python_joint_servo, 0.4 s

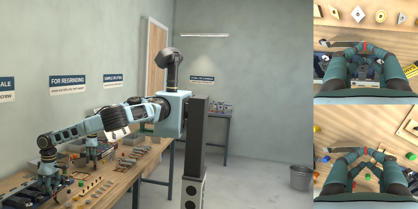R joints 83 -20 -107 45 -85 75 130, 469 138 80, 0 0 -100, -42 91 0, 3, tips 18 -9 132, 19 10 133, -19 8 131, -19 -7 132. L joints 100 78 -124 79 -83 67 93, 435 536 78, 0 0 -100, -8 100 0, 4, tips 19 8 131, 19 -12 131, -19 -11 131, -19 9 131. Torso joints 780. Base. Camera -296 1414 623, 29 -95 -14, -95 -30 5
right.servo_j([1.441, -0.343, -1.864, 0.778, -1.478, 1.306, 2.266])
right.gripper.move(0.003)
right.move_thumb(0.018, -0.009, 0.132)
right.move_index(0.019, 0.010, 0.133)
right.move_middle(-0.019, 0.008, 0.131)
right.move_ring(-0.019, -0.007, 0.132)
left.servo_j([1.745, 1.360, -2.160, 1.376, -1.451, 1.169, 1.629])
left.gripper.move(0.004)
left.move_thumb(0.019, 0.008, 0.131)
left.move_index(0.019, -0.012, 0.131)
left.move_middle(-0.019, -0.011, 0.131)
left.move_ring(-0.019, 0.009, 0.131)
torso.move(0.780)
base.move(0.000, 0.000, 0.000)

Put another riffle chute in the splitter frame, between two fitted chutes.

right.servo_j([1.448, -0.338, -1.860, 0.789, -1.476, 1.311, 2.270])
right.gripper.move(0.000)
right.move_thumb(0.018, 0.015, 0.117)
right.move_index(0.019, -0.027, 0.106)
right.move_middle(-0.019, -0.025, 0.107)
right.move_ring(-0.019, 0.027, 0.106)
left.servo_j([1.755, 1.367, -2.155, 1.386, -1.458, 1.181, 1.634])
left.gripper.move(0.005)
left.move_index(0.019, -0.013, 0.131)
left.move_middle(-0.019, -0.006, 0.131)
left.move_ring(-0.019, 0.005, 0.131)
